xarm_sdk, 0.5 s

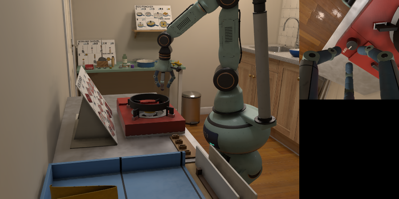R 219 -188 154, -2 -13 -99, 100 4 -2, 40, tips 0 -27 146, 24 15 147, -24 14 147. Base. Camera 763 1221 535, -30 -91 -29, -95 31 0
arm.set_servo_cartesian([218.6, -188.1, 153.5, -178.6, 7.4, 92.3])
arm.set_gripper_position(236)
arm.move_thumb(0.0, -26.9, 146.0)
arm.move_index(24.2, 14.7, 146.8)
arm.move_middle(-24.2, 14.2, 146.5)
base.move(0.0, 0.0, 0.0)

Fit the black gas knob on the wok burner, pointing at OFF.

arm.set_servo_cartesian([211.9, -183.2, 183.2, -177.4, 16.1, 92.6])
arm.set_gripper_position(249)
arm.move_thumb(0.0, -28.9, 146.5)
arm.move_index(24.9, 15.0, 146.8)
arm.move_middle(-25.1, 14.3, 146.5)
base.move(-0.2, -0.2, 0.0)
